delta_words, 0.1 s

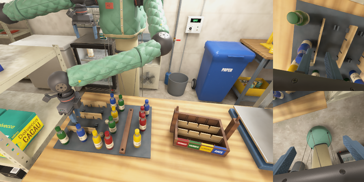R -311 245 856, 0 100 0, -98 0 18, 110. L -302 504 429, 0 100 0, 11 1 99, 30. Base. Camera 643, 0 62 78, 100 1 0

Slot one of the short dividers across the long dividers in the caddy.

R right 0 tipaway 0 L left 3 down 31 away 1 close 10
